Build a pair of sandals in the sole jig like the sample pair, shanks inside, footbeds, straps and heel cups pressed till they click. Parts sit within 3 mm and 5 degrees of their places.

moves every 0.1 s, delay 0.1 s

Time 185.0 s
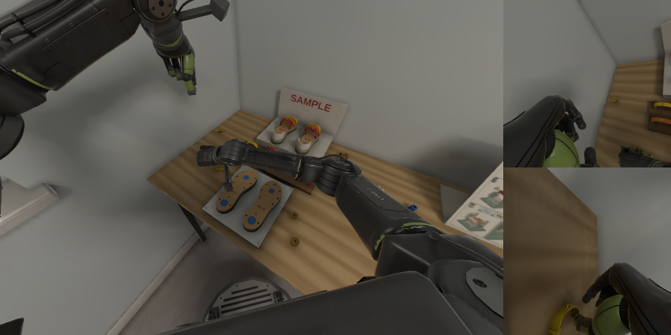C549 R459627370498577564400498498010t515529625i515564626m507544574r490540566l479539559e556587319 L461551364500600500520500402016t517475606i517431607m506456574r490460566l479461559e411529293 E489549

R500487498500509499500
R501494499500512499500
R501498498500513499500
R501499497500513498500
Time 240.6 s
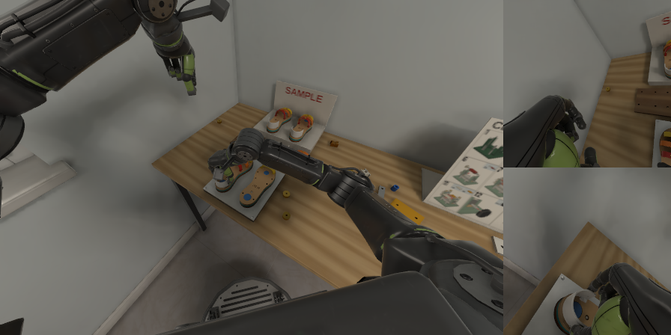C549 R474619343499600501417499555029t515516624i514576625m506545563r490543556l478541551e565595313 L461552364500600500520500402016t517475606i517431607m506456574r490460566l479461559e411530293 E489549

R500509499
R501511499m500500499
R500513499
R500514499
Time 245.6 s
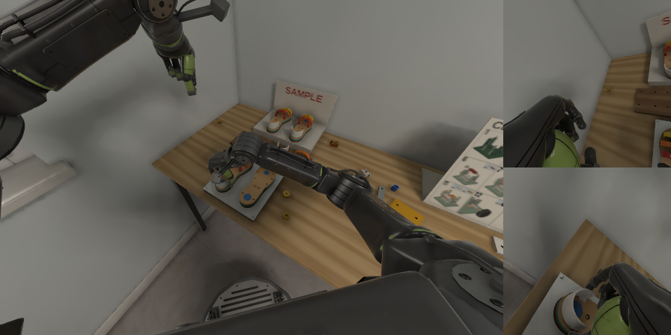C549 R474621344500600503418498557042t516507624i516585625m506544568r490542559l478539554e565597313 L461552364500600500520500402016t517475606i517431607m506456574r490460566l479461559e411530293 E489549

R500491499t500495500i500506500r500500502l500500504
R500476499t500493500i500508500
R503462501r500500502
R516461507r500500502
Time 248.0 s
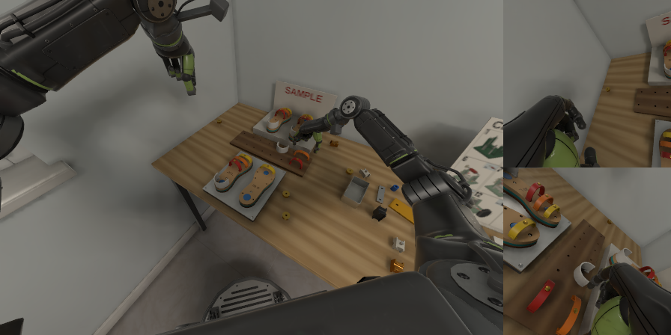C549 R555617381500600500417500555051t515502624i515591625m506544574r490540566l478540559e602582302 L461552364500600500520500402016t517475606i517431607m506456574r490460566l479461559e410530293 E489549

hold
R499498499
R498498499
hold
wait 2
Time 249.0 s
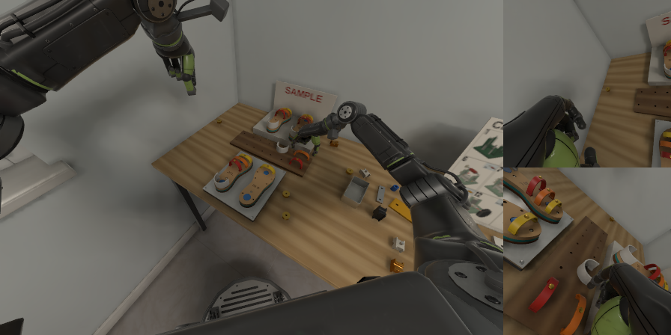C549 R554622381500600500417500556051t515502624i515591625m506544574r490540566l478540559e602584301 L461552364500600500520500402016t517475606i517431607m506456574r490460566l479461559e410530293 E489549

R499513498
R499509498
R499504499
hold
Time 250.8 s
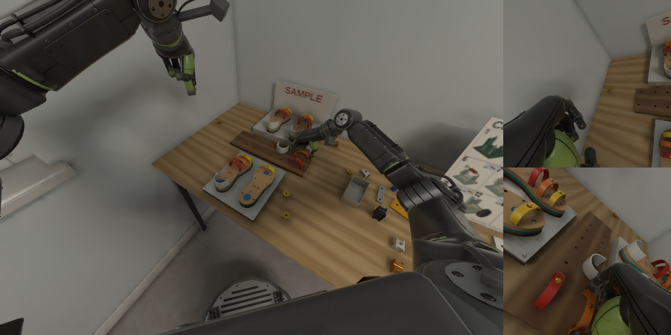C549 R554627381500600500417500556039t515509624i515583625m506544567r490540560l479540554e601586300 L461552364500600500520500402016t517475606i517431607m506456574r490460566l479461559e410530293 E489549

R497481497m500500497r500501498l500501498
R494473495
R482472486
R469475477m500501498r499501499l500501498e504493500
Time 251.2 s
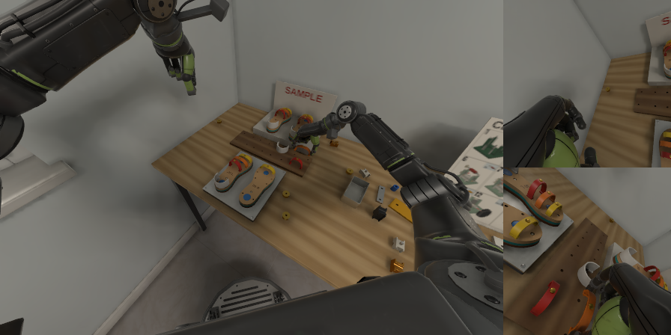C549 R552618380500600500417500556039t515509624i515583625m506544564r491541558l479541552e602584301 L461552364500600500520500402016t517475606i517431607m506456574r490460566l479461559e410530293 E489549

R462481471
R460485469
R458487468t502523498r500501499
R458487469
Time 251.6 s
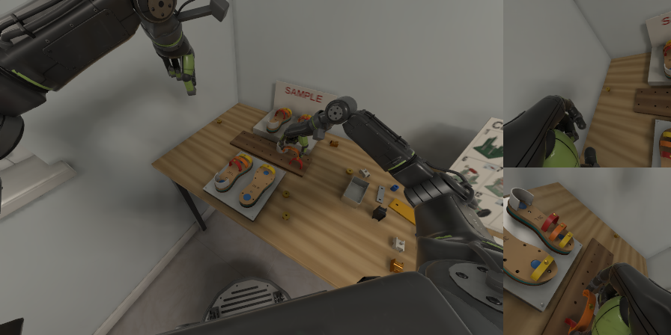C549 R536611368500600500417500556040t515509624i515583625m506545563r490541557l478542551e603583301 L461552364500600500520500402016t517475606i517431607m506456574r490460566l479461559e410530293 E489549

R458487469
R459490469
R464503472
R470516478
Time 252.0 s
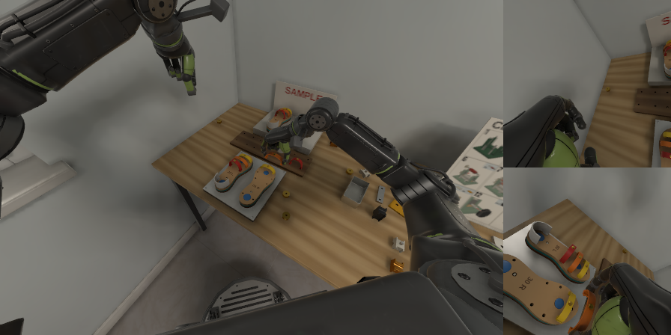C549 R518607355500600501417500556040t515509625i515583625m506545563r490542556l478542551e599584304 L461552364500600500520500402016t517475606i517431607m506456574r490460566l479461559e411530293 E489549

R482522487
R494521495
R500513498
hold
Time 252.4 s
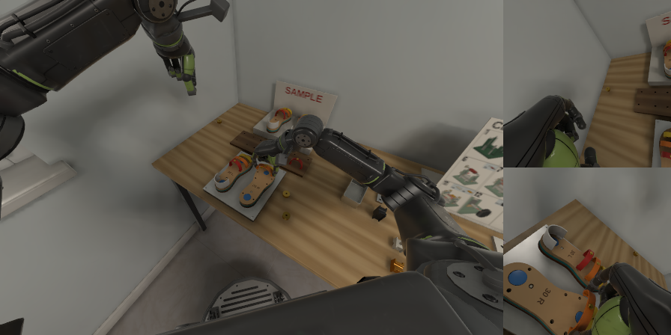C549 R512616350500600500417500556040t515509625i515583625m506545563r490542556l478542551e595590303 L461552364500600500520500402016t517475606i517431607m506456574r490460566l479461559e411530293 E489549

hold
hold
R499501500500501500500
R500504501500502500500
R500506500
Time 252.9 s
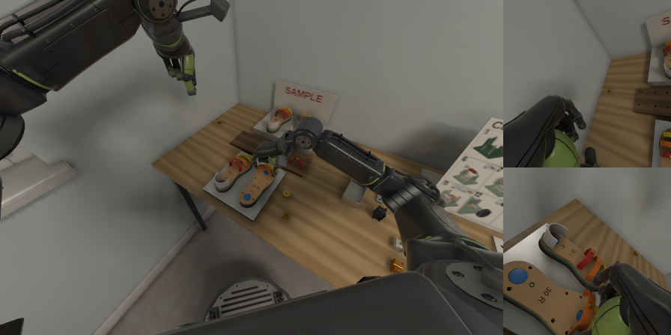C549 R512616350500600500417500556040t515509625i515583625m506545563r490542556l478542551e596590303 L461552364500600500520500402016t517475606i517431607m506456574r490460566l479461559e411530293 E489549

R499506499
R499506499
R499506499
R500508499
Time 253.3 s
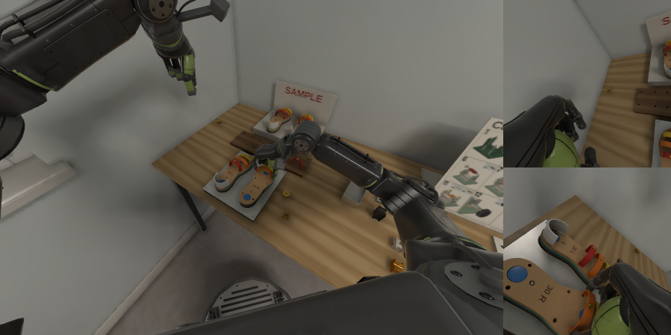C549 R512620351500600500418500557040t515509625i515583625m506545563r490542556l478542551e596591302 L461552364500600500520500402016t517475606i517431607m506456574r490460566l479461559e411530293 E489549

R500511499
R500512499
R500515499499500499500
R500517499
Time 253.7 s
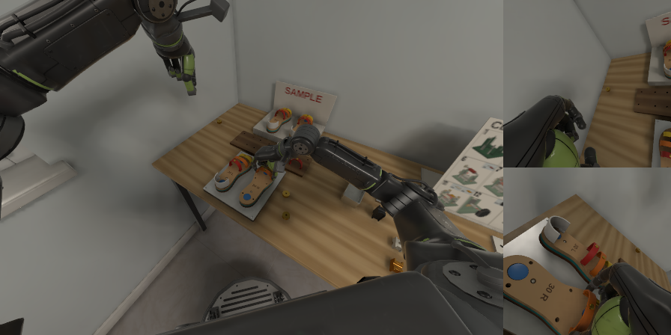C549 R512622352499600501418499557041t515508625i515583625m506545563r490542556l478542551e596592302 L461551365500600500520500402016t517475606i517431607m506456574r490460566l479461559e411530294 E489549

R500518499
R500500501500500500500
hold
hold
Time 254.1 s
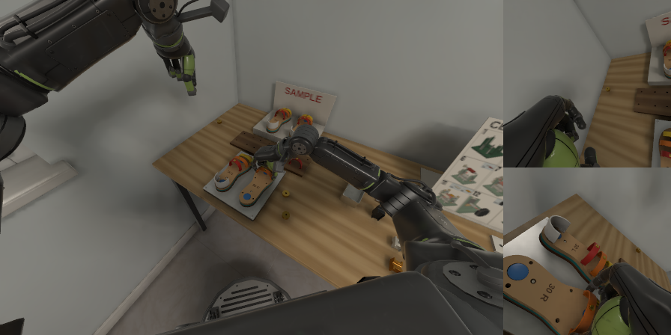C549 R511622352500600501418500557041t515507624i515582625m506545563r490542556l478542551e595592303 L461552365500600500520500402016t517475606i517431607m506456574r490460566l479461559e411530294 E489549

hold
hold
R500501499
R500500499
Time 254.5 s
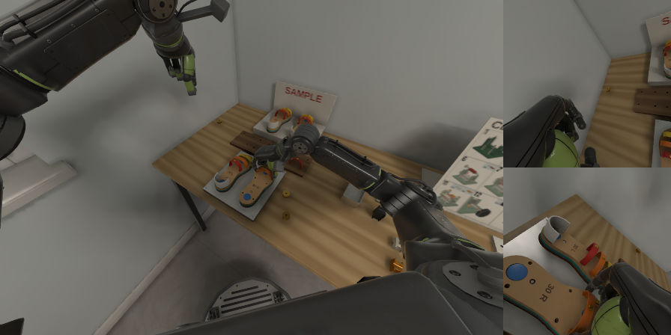C549 R511622351500600501418499557041t515507625i516581625m506545563r490542556l478542551e595592302 L461552365500600500520500402016t517475606i517431607m506456574r490460566l479461559e411530294 E489549

R500499499
R500498499
R500496499
R500495499
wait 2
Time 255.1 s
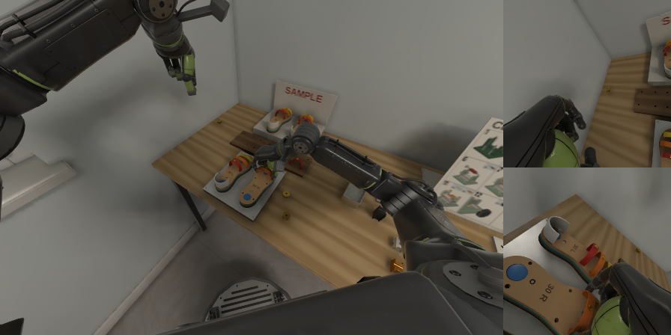C549 R512621351500600500418500557041t515507625i516582625m506545563r490542556l478542551e596592302 L461552364500600500520500402016t517475606i517431607m506456574r490460566l479461559e411530293 E489549

hold
hold
hold
R499499499
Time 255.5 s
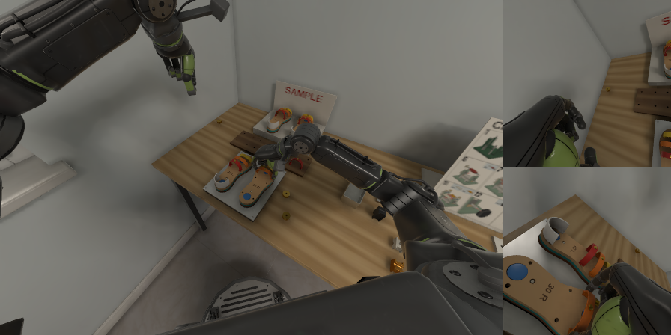C549 R512621351500600501418499557041t515508625i516582626m506545563r490542556l478542551e596592302 L461552364500600500520500402016t517475606i517431607m506456574r490460566l479461559e411530293 E489549

R499501499t501518498i501484498r500501500
Rt500506500i500494500
Rt500499500i500501500r500499500
Rt500497500i500503500r500499500
Rt500496500i500505500
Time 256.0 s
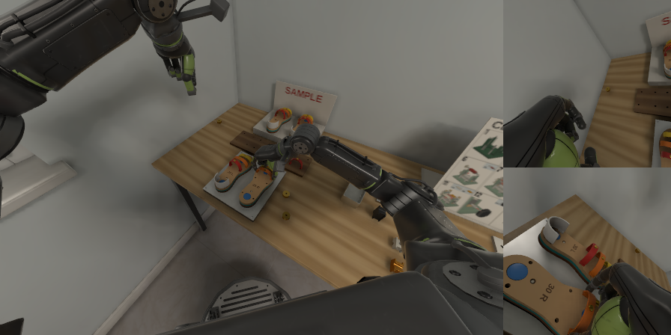C549 R511621351500600501418499557043t515506625i515583626m506545563r490542556l478542551e595592302 L461552364500600500520500402016t517475606i517431607m506456574r490460566l479461559e411530293 E489549

R500499499t500493500i500510500m500499505r500499504l500498504
Rt500495500i500508500m500499506l501497504
Rt501499500i500504500m500500506r500499507l500499504
Rt500502500m500500506l500499502
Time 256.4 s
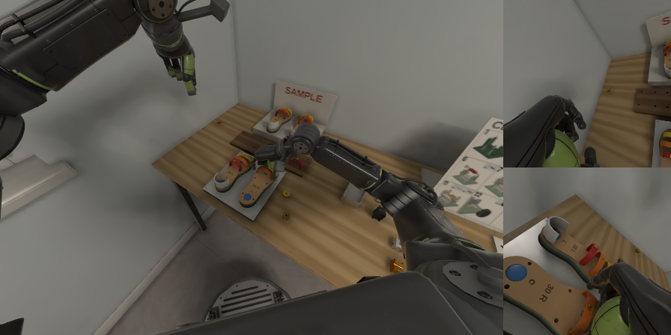C549 R512621351500600501418499557053t515500625i515592626m506544566r490541559l478540553e596592302 L461552364500600500520500402016t517475606i517431607m506456574r490460566l479461559e411530293 E489549

R500496499m500500505r500500504l500500502
R501491498m500499504
R503480500r500500502l500500502
R508473503m500500501
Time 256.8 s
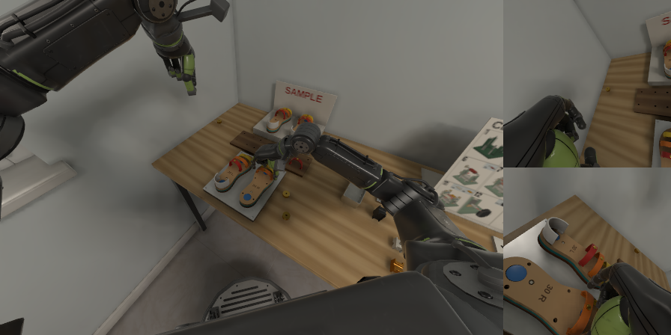C549 R512620351499600501418499557051t515501625i515592626m506544573r490540564l478540556e596592302 L461552364500600500520500402016t517475606i517431607m506456574r490460566l479461559e411530293 E489549

R522482512l500500502
R537495520500499500500t500504500i499496500r500500501l501499502
R544501524499499500500
R545502525i500496500
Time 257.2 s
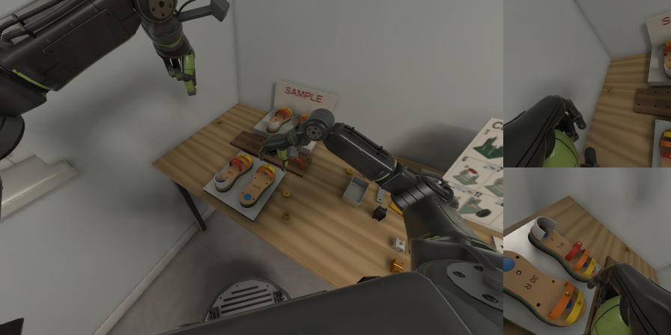C549 R521613356500600501418499557050t515502625i515591626m506544574r490540566l478539558e601587301 L461552364500600500520500402016t517475606i517431607m506456574r490460566l479461559e411530293 E489549

R543502524500499500500t500503500i500497500
R541503523t500503500i500497500
R534505519t500499500i500501500
R525507513t501505500i501495500r500500499
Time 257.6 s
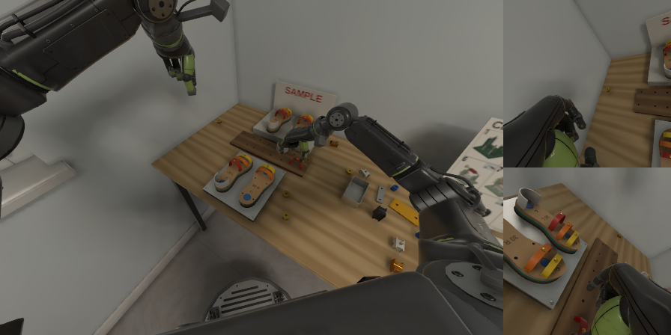C549 R541614367499600500417499556043t515506625i515587626m506544574r490540566l479539559e606583297 L461552364500600500520500402016t517475606i517431607m506456574r490460566l479461559e410530293 E489549

R513504506t500502500i500498500r499500500
R504501501t500506500i500494500r500500499
Rt500499500i499500500r500500501
Rt500499500i500501500r500500501
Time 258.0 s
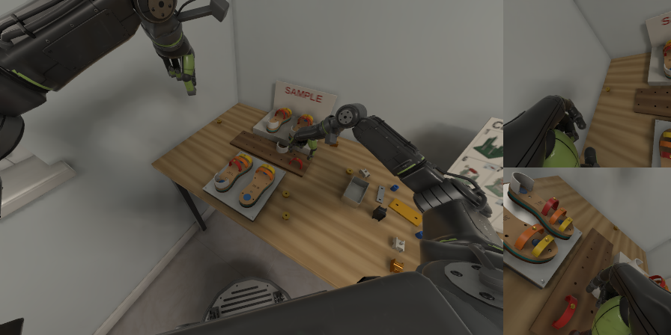C549 R548617371499600500417499556038t515510625i515582626m506544574r490540566l479539559e607583297 L461552364500600500520500402016t517475606i517431607m506456574r490460566l479461559e410530293 E489549

R498500498r500500501
R495508494r500500499
R492516490r500500499
R494519492
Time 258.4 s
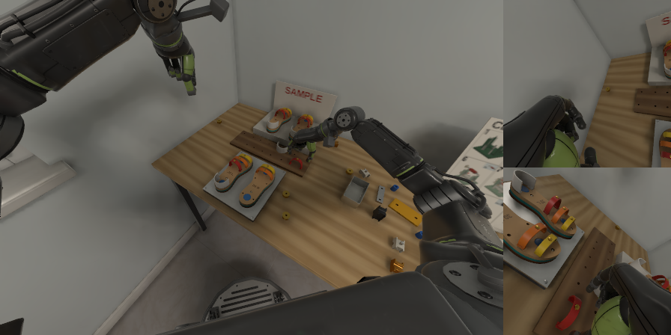C549 R547619370500600500417500556040t515509625i515584626m506544574r490540566l479539559e607584296 L461552364500600500520500402016t517475606i517431607m506456574r490460566l479461559e410530293 E489549

R497518496
R499514499
R499510499
R499504499
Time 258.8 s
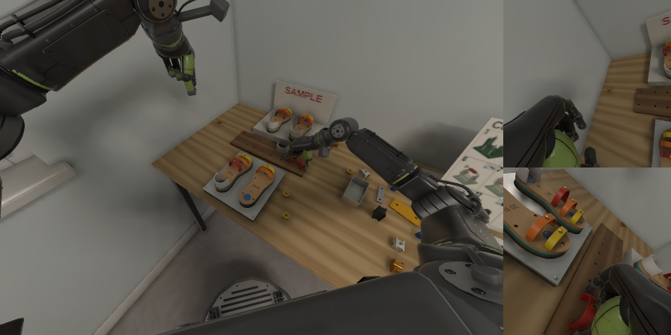C549 R546627369500600500417500556040t515509625i515584626m506544574r490540566l479539559e607587294 L461552364500600500520500402016t517475606i517431607m506456574r490460566l479461559e410530293 E489549

Rm500500501
Rt500504500i500495500
Rt500510500i500489500
Rt500511500i500489500
Rt500510500
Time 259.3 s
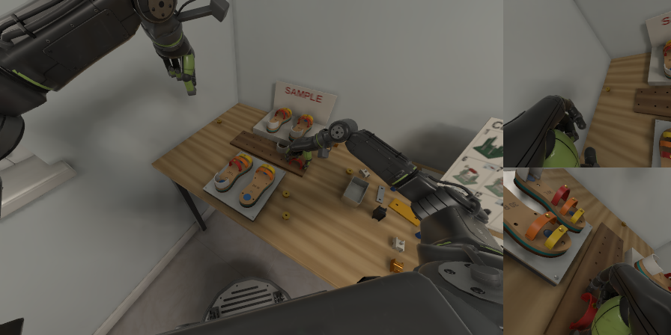C549 R546627369499600501417499556034t515512625i515579626m506543573r490540566l479539559e607587294 L461552364500600500520500402016t517475606i517431607m506456574r490460566l479461559e410530293 E489549

Rt500503499i500494499
Rt501514497i502483496m500500498r500500498l500501498
Rt502525495i503473493m500500497r500500497l501500497
Rt502528494i504472492m500500497r500500497l501500497
Rt502531493i504471492m500500497r500500497l501500497
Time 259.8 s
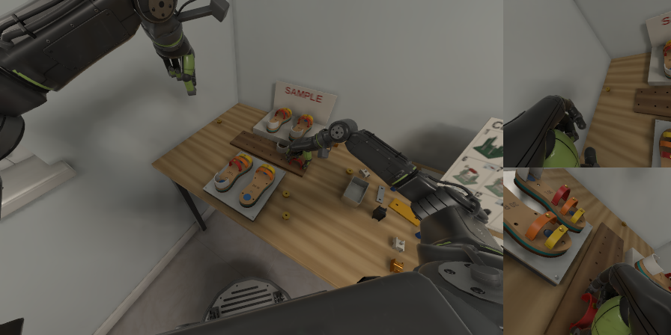C549 R545628369500600500417499556030t515514624i515575625m506544571r490540564l479539557e607587294 L461552364500600500520500402016t517475606i517431607m506456574r490460566l479461559e410530293 E489549

Rm500500497r500500497
Rm500500497r500500497l500500498
R500498499m500500497r500500497l500500498
R500496499
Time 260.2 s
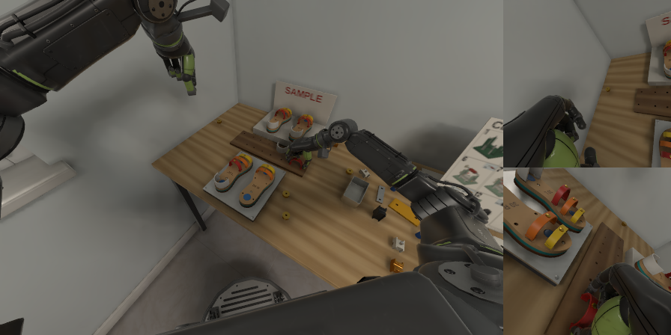C549 R546628369500600500417499556030t515515624i516575625m506544568r490540561l479539554e607587294 L461552364500600500520500402016t517475606i517431607m506456574r490460566l479461559e410530293 E489549

R499493499m500500497r500501497l500501498
R499489498
R498482497
R494475496t503530493m500501498r499501499l500501499
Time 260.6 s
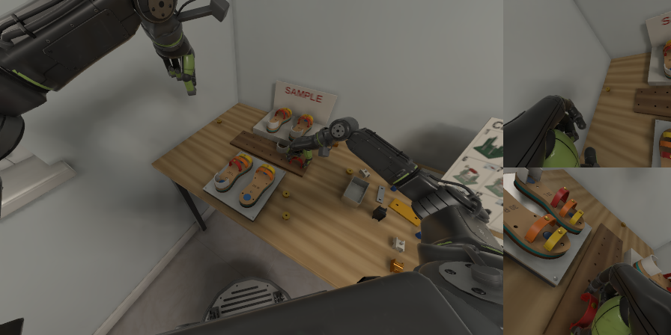C549 R546625368500600500417500556030t515515624i516575625m506544564r490540558l479540552e607586294 L461552364500600500520500402016t517475606i517431607m506456574r490460566l479461559e410530293 E489549

R481473488
R469475480
R463477475r500502499l500501500
R462478475
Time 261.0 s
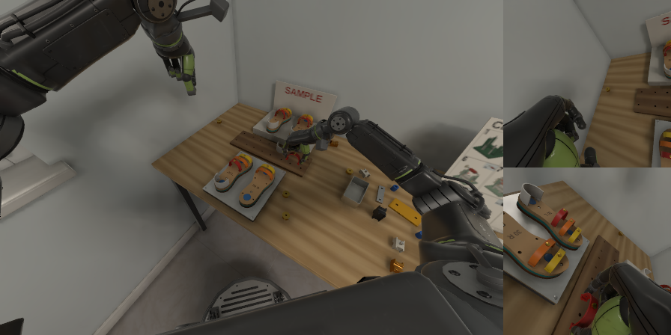C549 R538615364500600500417499556030t515515624i516575625m506545562r490541557l478541551e607584296 L461552364500600500520500402016t517475606i517431607m506456574r490460566l479461559e410530293 E489549

R462479475
R462480474
R462483474
R463489475e481501515
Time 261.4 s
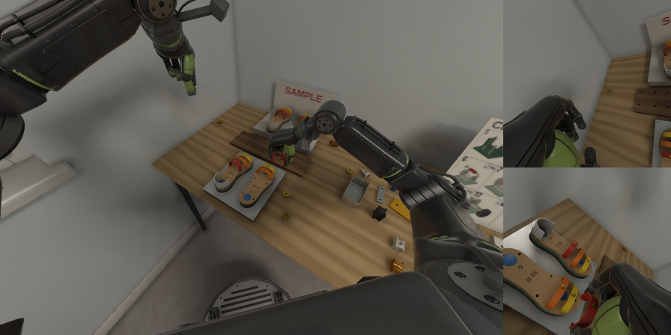C549 R522606353500600500417499556030t515515624i516575625m506545562r490543556l478542551e601585302 L461552364500600500520500402016t517475606i517431607m506456574r490460566l479461559e411530293 E489549

R471509481
R481527487
R491530493t504530493
R497521497
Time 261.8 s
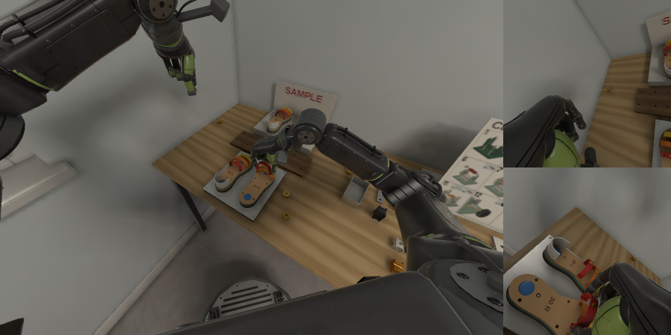C549 R509610345500600500417500556030t515515624i516575625m506545562r490543556l478542551e595588305 L461552364500600500520500402016t517475606i517431607m506456574r490460566l479461559e411530293 E489549

R500511499500500500500
hold
hold
hold
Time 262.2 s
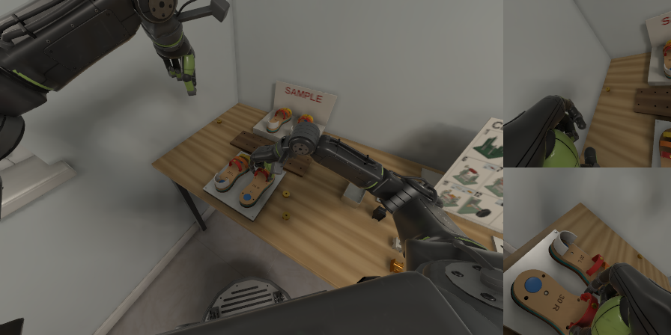C549 R509616345500600500417500556030t516515624i516575625m506545562r490543556l478542551e595591303 L461552364500600500520500402016t517475606i517431607m506456574r490460566l479461559e411530293 E489549

R499501499
R498504499501501500500
R498505499
R499505499501500499500
R500506499
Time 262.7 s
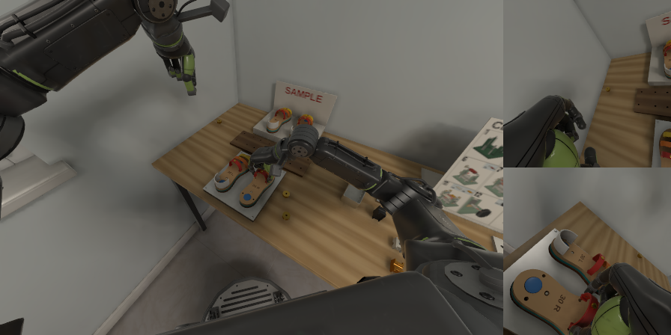C549 R508618345500600501418499557030t516515624i516575625m506545562r490543556l478542551e595592303 L461552364500600500520500402016t517475606i517431607m506456574r490460566l479461559e411530293 E489549

R500506499
R500508499
R500510499
R500510499
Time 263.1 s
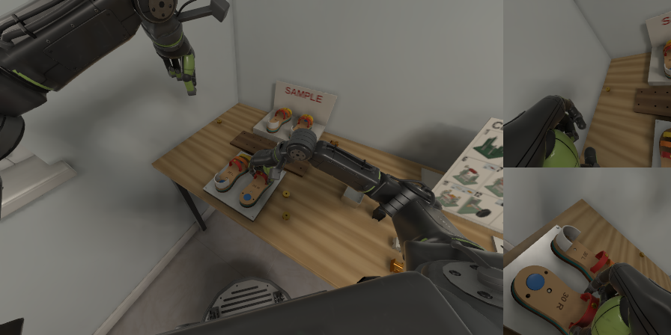C549 R508621345500600501417500556030t516514624i516575625m506545562r490543556l478542551e595593302 L461552364500600500520500402016t517475606i517431607m506456574r490460566l479461559e411530293 E489549

R500512499
R500514499t501530493i503470491
R500514499
hold
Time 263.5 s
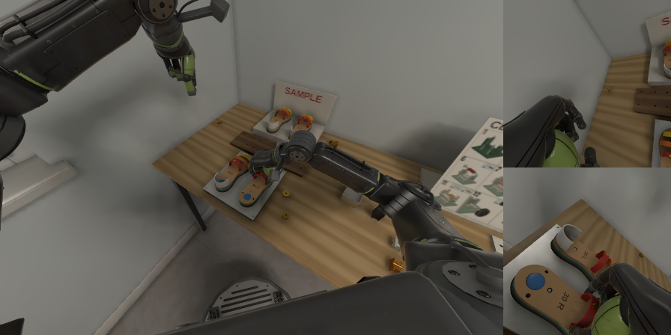C549 R508622346500600502417499556031t516513624i515574625m506545562r490543556l478542551e595593302 L461552365500600500520500402016t517475606i517431607m506456574r490460566l479461559e411530294 E489549

hold
R501508499
R501502499
R501499499
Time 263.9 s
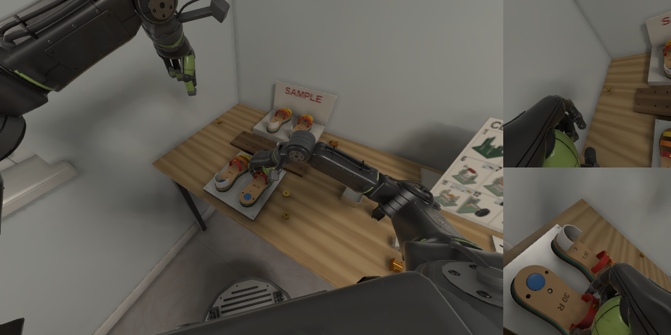C549 R508622346500600502417499556031t515513624i515573625m506545562r490543556l478542551e595593302 L461552365500600500520500402016t517475606i517431607m506456574r490460566l479461559e411530294 E489549

R501496499
hold
hold
hold
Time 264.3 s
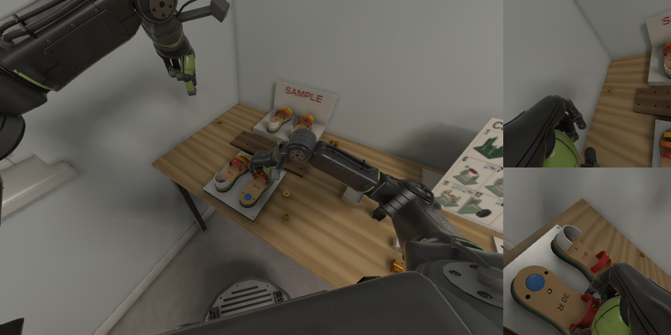C549 R508621345501600501417500556031t515513624i515574625m506545562r490543556l478542551e595593302 L461552364500600500520500402016t517475606i517431607m506456574r490460566l479461559e411530293 E489549

R500497499
R500498499
R500499499
R500500499t502523496i503478495
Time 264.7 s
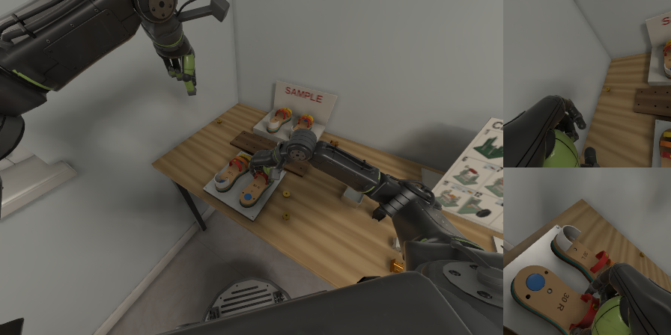C549 R508621345500600501417500556031t515513624i515574625m506545562r490543556l478542551e595593302 L461552364500600500520500402016t517475606i517431607m506456574r490460566l479461559e411530293 E489549

R500500499500500500500t501508499i501492499
Rt500499500i500501500
Rt500497500i500503500
Rt500495500i500505500
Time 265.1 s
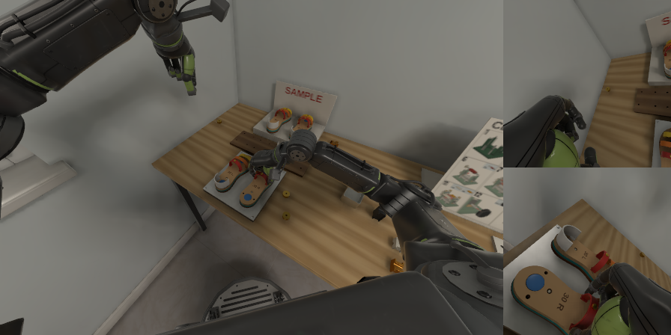C549 R508621345500600501417500556033t515512624i515576625m506545562r490543556l478542551e595593302 L461552364500600500520500402016t517475606i517431607m506456574r490460566l479461559e411530293 E489549

Rt500494500i500509500m500499505r500498503l501498502
Rt500498500i500507500m500499506r500497504l501497503
Rt500501500i500504500m500500506r500498506l500498505
Rm500500506l500499504
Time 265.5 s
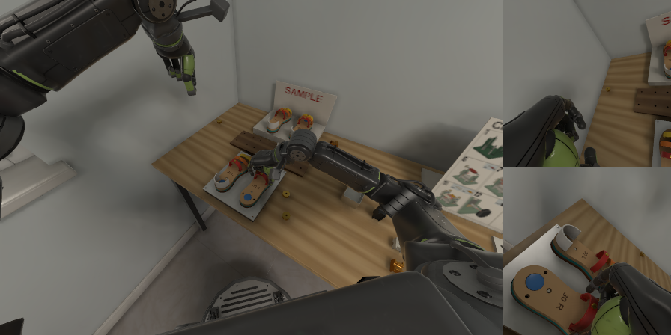C549 R508621345500600501417500556042t515507624i515584625m506544567r490540559l479539554e595593302 L461552364500600500520500402016t517475606i517431607m506456574r490460566l479461559e411530293 E489549

R499496499t500502500m500500506r500500503
R500492499r500500502l501500502
R502481503r500500502
R506473510r500500502l501500502
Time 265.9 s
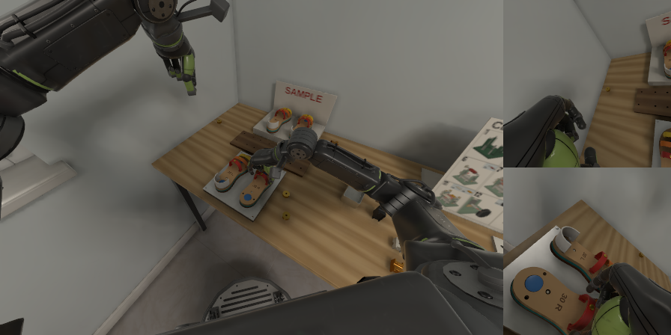C549 R508619345500600501417500556039t515509624i515584625m506544574r490540563l479539557e595592302 L461552364500600500520500402016t517475606i517431607m506456574r490460566l479461559e411530293 E489549

R514480525r500500502l500500502
R521493539
R525499545r500500501
R525500547
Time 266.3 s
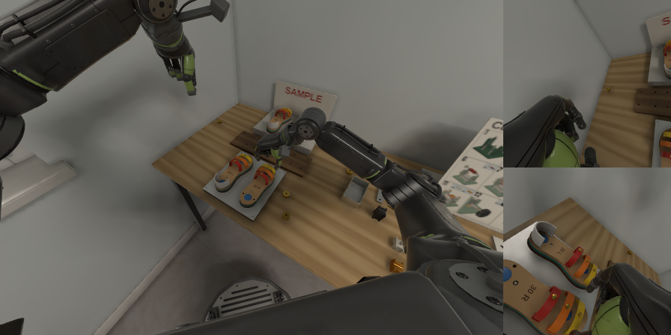C549 R516613358500600501417500556039t515509624i515584625m506544574r490540566l479539559e595588305 L461552364500600500520500402016t517475606i517431607m506456574r490460566l479461559e411530293 E489549

R525500546500499500500
R525499545
R525499546500500500500
R524500544
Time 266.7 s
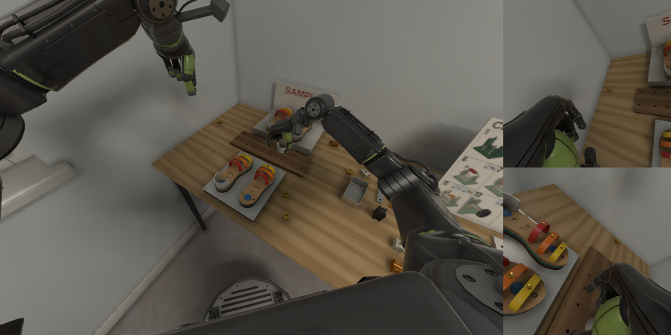C549 R527613379500600500417500555039t515509624i515584625m506544574r490540566l479539560e592584309 L461552364500600500520500402016t517475606i517431607m506456574r490460566l479461559e411530293 E489549

R520503537
R515505528501500500500
R508504514
hold
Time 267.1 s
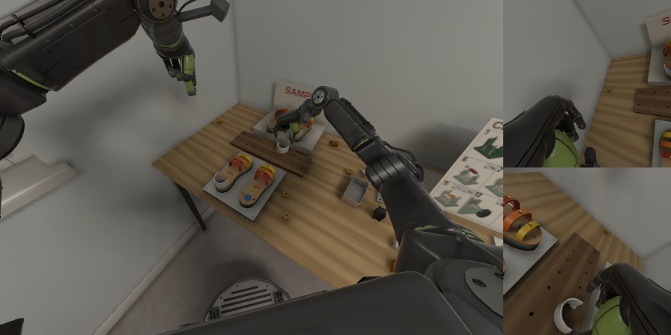C549 R535615394499600499417500555039t515509624i515584625m506544574r490540566l479539560e585581314 L461552364500600500520500402016t517475606i517431607m506456574r490460566l479461559e411530293 E489549

R500498499
hold
R499500499
R499510499
R498519498
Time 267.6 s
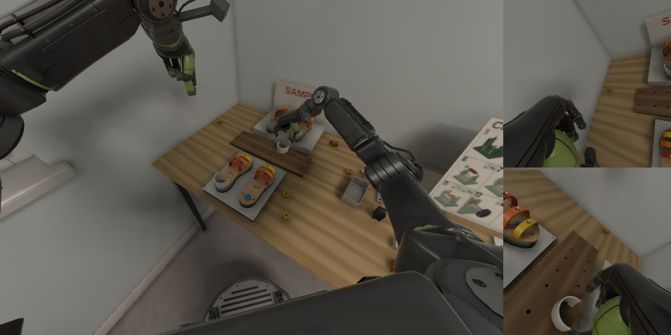C549 R536615394500600500417500556039t515509624i515584625m506544574r490540566l479539560e584580315 L461552364500600500520500402016t517475606i517431607m506456574r490460566l479461559e410530293 E489549

R498521498
R499518498
R499512499
R499508499
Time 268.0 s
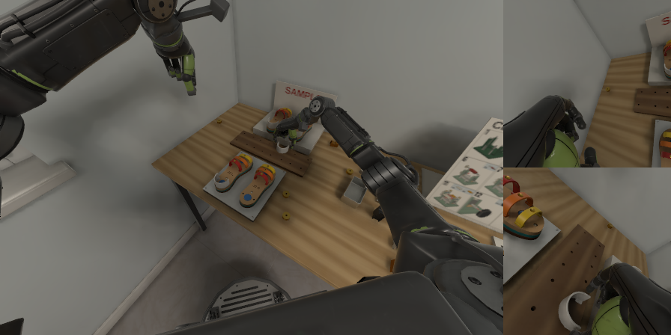C549 R535624394500600500417500556039t515509624i515584625m506544574r490540566l479539560e584584313 L461552364500600500520500402016t517475606i517431607m506456574r490460566l479461559e411530293 E489549

R499503499
hold
hold
Rt500512500i500488500
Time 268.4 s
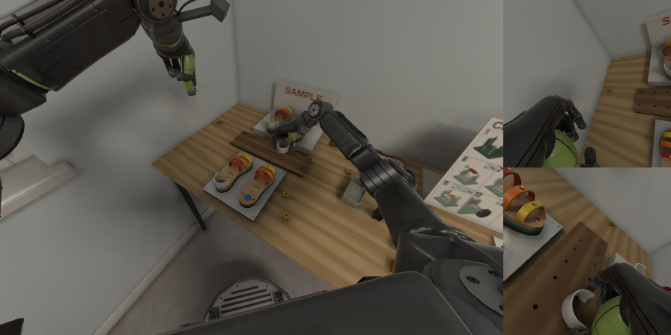C549 R535627394500600500417500556039t515509624i515584625m506544574r490540566l479539560e583585313 L461552364500600500520500402016t517475606i517431607m506456574r490460566l479461559e411530293 E489549

hold
Rt500511500i500488500
Rt501501500i501497500
Rt501506499i502492499m500500498r500500498l500501498
Rt501512498i502486497m500500497r500500497l501500497
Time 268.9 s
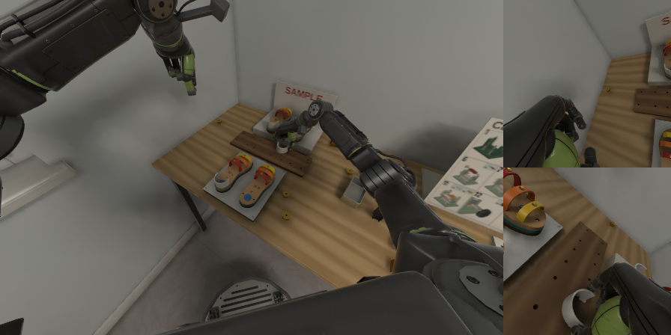C549 R535627394500600500417500556031t515514625i515578626m506544574r490540566l479539560e583585313 L461552364500600500520500402016t517475606i517431607m506456574r490460566l479461559e411530293 E489549

Rt500514498i501486497m500500497l501501497
Rt500517497i501485497m500500497r500500497l501501497
R499498498m500500497r500500497
R499496498t501516498m500500497l500500498
